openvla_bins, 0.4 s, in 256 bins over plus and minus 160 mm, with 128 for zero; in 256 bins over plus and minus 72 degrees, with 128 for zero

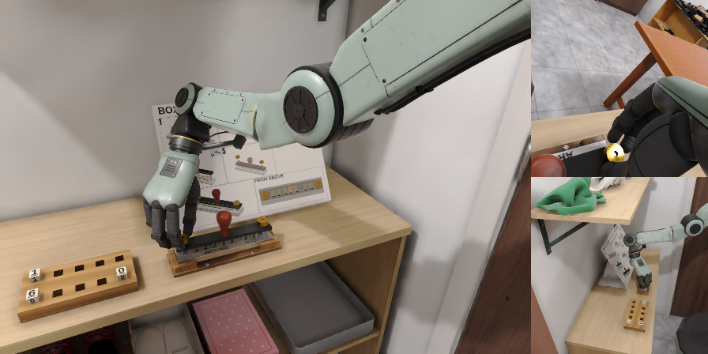R -167 116 741, -2 88 47, -37 43 -82, 22, tips 19 34 149, 30 77 150, 8 75 150, -13 48 79. Camera 508, 3 -89 -45

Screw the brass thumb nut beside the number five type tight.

128 128 129 128 129 129 7 129 137 125 128 124 127 128 124 126 128 128 125
